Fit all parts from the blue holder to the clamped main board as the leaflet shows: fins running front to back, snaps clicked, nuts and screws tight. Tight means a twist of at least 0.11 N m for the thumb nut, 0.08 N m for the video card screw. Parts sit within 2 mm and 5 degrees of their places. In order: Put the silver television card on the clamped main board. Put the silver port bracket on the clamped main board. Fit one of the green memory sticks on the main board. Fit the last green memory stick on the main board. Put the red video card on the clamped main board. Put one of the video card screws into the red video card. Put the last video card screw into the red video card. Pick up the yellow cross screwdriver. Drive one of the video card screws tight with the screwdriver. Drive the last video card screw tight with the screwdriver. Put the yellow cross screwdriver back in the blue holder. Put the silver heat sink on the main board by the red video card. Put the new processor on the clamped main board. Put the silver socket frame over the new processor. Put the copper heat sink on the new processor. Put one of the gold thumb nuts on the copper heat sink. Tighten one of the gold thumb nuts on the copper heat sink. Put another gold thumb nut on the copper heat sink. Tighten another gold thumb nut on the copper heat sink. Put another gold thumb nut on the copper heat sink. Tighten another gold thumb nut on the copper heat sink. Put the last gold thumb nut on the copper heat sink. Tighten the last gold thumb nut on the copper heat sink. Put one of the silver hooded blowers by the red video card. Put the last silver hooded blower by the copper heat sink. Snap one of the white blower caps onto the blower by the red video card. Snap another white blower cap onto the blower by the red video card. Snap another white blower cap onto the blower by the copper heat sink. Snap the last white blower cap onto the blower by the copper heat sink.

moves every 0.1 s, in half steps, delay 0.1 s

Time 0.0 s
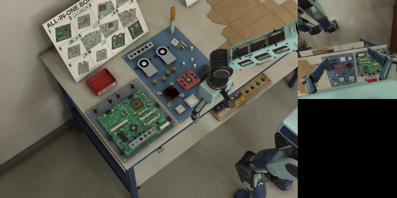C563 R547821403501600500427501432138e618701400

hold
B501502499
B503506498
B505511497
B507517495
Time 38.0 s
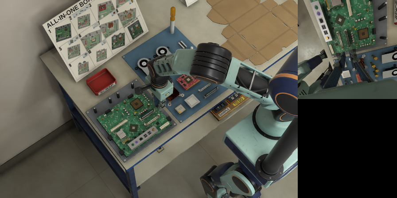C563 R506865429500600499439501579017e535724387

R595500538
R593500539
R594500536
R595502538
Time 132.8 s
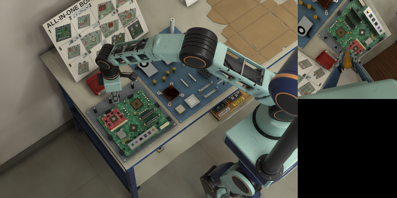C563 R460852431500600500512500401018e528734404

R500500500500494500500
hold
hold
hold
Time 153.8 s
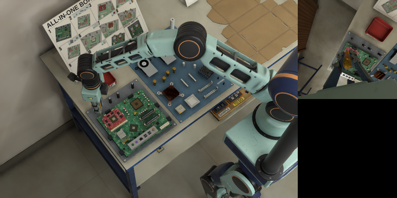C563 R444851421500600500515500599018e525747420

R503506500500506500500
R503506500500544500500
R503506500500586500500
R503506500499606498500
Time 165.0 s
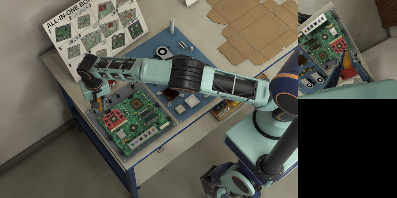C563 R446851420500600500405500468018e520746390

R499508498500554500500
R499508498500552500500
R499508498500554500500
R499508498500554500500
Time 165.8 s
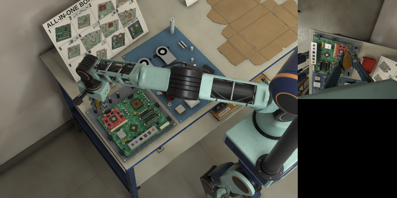C563 R446851420500600500411500546018e519749386

R500508500498554501500e498510481
R499508498500552500500
R498508497502554499500
R499508498500554500500
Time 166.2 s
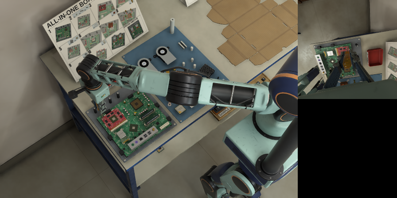C563 R446851420500600500436500577018e518750382

R500508500498554501500
R500510500498554501500
R499510498500554500500
R499510498500554500500
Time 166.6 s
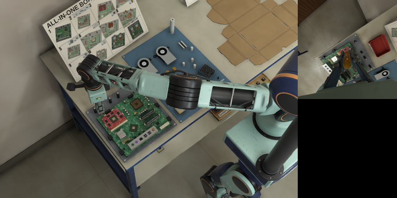C563 R446851420499600500471500596018e518751380

R499510498500554500500
R499510498500554500500
R497510500499552498500
R498510501497554500500
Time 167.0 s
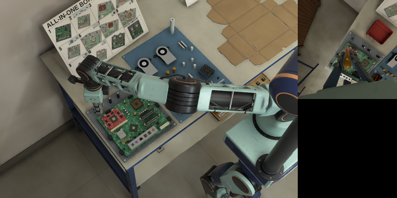C563 R446851420500600500512500599018e517753378

R500508500498550501500
R500500497501532502500
R500492497
R501490502e498502497
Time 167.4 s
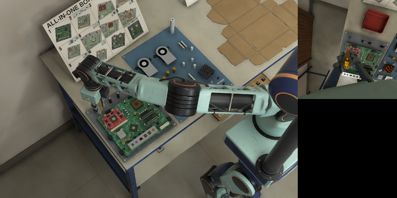C563 R445851420499600500539500592018e517754377

R502494506
hold
hold
hold
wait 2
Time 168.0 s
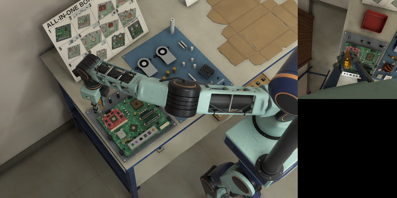C563 R446850421500600500539500592018e517754377

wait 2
R500500500500456500500
R500500500500410500500
R500498500500392500500
R499498498502392499500
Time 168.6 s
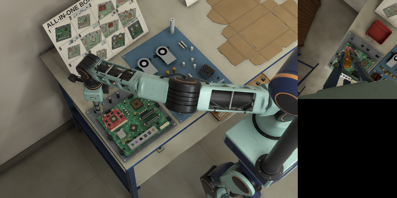C563 R446850421500600500497500600018e518752379

R500500497502392499500
R501498502500394500500e504488515
R501498502500392500500
R503500500501390502500
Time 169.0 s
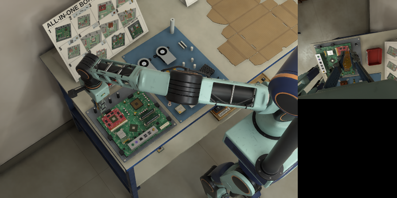C563 R446850421500600500425500566018e519749383

R503500500501392502500
R502500499502392499500
R501500502502392499500
R501500502500392500500
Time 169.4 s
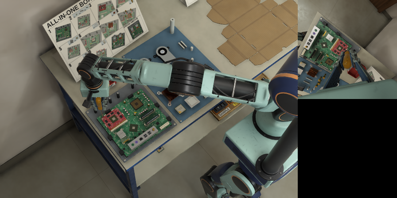C563 R446850420500600500401500488018e520746387

R502500503500394500500
R501498504500392500500
R500498503500392500500
R501500502501392502500e505494519
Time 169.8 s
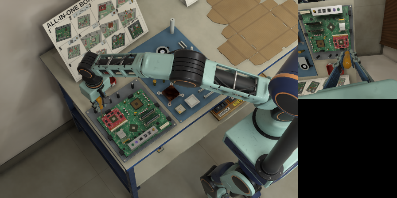C563 R446850421500600500440500420018e521743394

R500500500503392500500
R500500500503392500500
R497498502500394500500
R500500503500394500500
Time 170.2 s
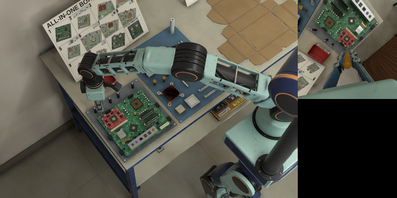C563 R446850421500600500519500402018e522742399

R498500501500392500500
R498500501501394502500
R498500501501392502500
R499500498501394502500
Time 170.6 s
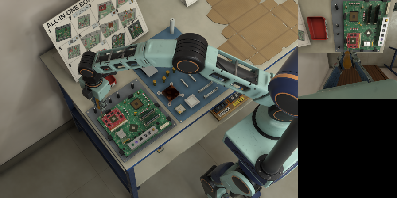C563 R446850422500600500585500447018e523742406

R497500500500390500500e501504522
R497500502498400501500
R499500511489438509500
R501502522478478514500
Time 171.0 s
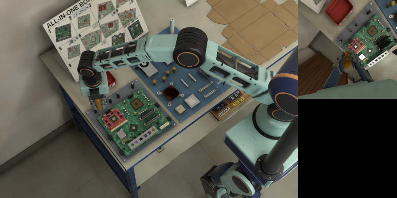C563 R445850422499600498598501520018e524743411

R503502523477498513500
R503504518482502509500
R506502508489502506500
R502500503497500502500
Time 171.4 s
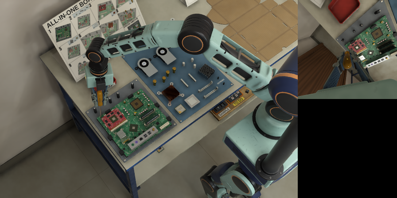C563 R446851426491598483597512522018e528742423

hold
hold
hold
hold
hold
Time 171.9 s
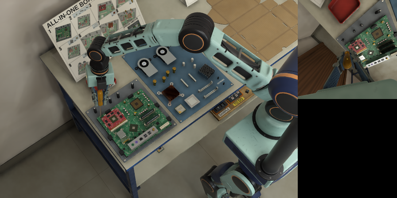C563 R446851426491598483597513522018e529742424

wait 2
R503500498502498499500
R506504495
R506508495
R503508498
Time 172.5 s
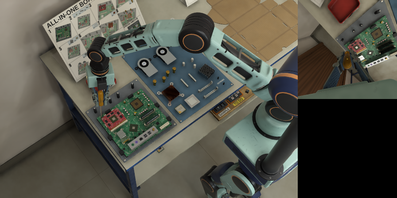C563 R447851426492598483596512523018e529742423

R500506500
hold
hold
R501504502
R502504503
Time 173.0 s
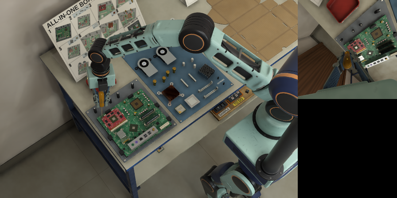C563 R447852426492598483596512523018e529742424

R504504505
R504504505
R505504504
hold
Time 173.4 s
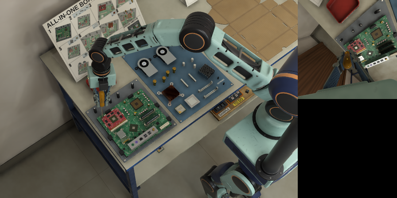C563 R448852426491598483596513523018e529742424

R507504500502500499500
R508504497
R508504497
R508502497
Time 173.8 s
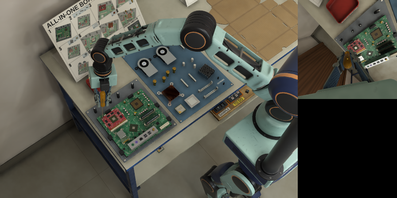C563 R448852426490598483596514523018e530740424

R504502499
R503502500
R501502502
R501502502
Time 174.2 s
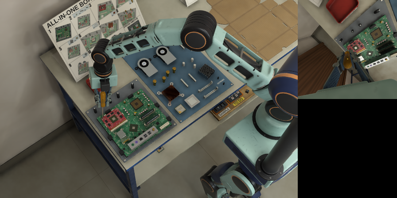C563 R448852426490598483596514523018e530740424

R495502494507500492500
R492502486513500490500
R490502480517498489500
R490502480515498491500
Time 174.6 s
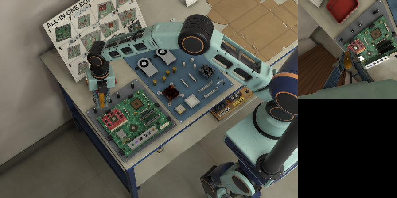C563 R447852425494599488597509524018e528742420

R492504483512500493500
R493504485511500494500
hold
R498506494502500499500
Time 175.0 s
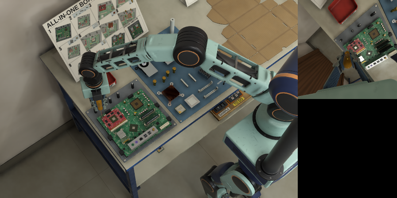C563 R445852421500600500597500524018e524744411

hold
hold
hold
hold
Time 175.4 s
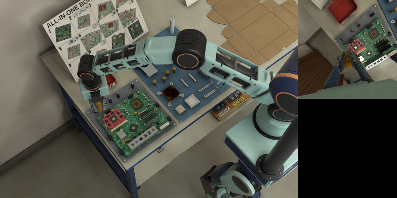C563 R445852421500600501597499524018e523744411

hold
R500506497498514501500
R500506497498528501500
R499506498497534500500
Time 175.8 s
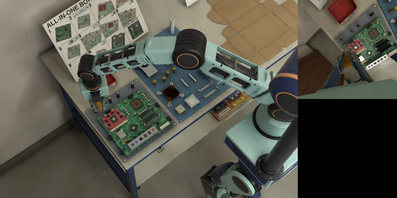C563 R445852421500600501598500521018e523744410

R498506497499534498500
R499506496500534500500
R500506497498534501500
R500506497498536501500
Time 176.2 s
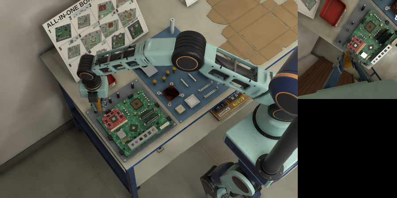C563 R445852421501600501600499495018e523744409

R500506497498536501500
R499504496500534500500
R498504497499534498500
R499504498497534500500
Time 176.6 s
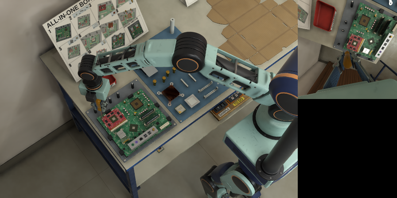C563 R446852421500600501595500469018e523743407

R500504497498534501500
R499504496500534500500
R499504496500534500500
R500504497498534501500
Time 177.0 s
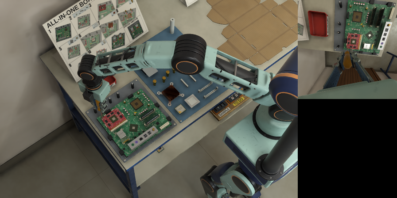C563 R446852421501600501584500445018e522743405

R500504497498536501500
R498504494500544500500
R498504494500550500500e494506479
R499504496498554501500
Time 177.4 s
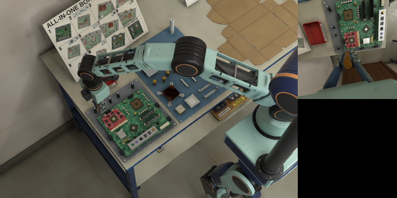C563 R446852420500600501565501424018e522743403

R499504496498554501500
R498504497497554500500
R498504497497554500500
R498506497498554501500
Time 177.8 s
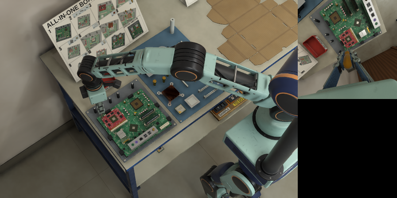C563 R446852420501600501529501404018e522744400

R498506497498556501500
R498506497498556501500
R498506497498556501500
R496506495500554500500
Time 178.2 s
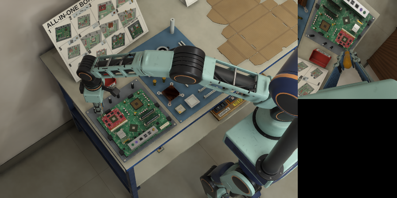C563 R446852420501600500488500401018e521744397

R496506495500554500500
R499506496500554503500e496502478
R499506496500554503500
R498506497498556501500
